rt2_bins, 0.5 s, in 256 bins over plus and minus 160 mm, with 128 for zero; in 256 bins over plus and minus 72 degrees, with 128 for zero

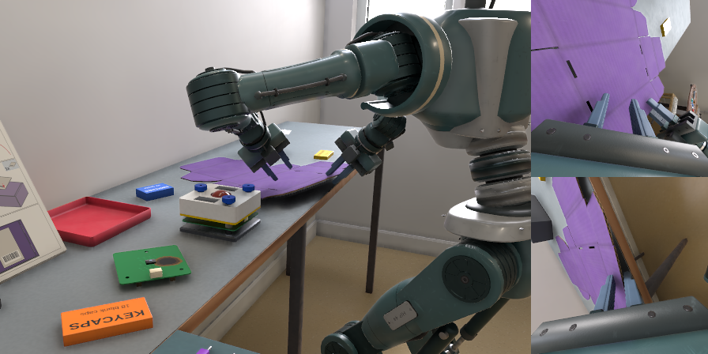R 337 28 34, 66 12 -75, -73 -13 -67, 17. L 397 161 58, 14 -71 -69, -36 -69 63, 36. Base. Camera -477 963 372, 73 -63 -27, -65 -76 2

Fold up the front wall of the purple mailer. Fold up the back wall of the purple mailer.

0 131 129 132 127 127 128 254 171 175 143 103 145 138 172 128 128 128
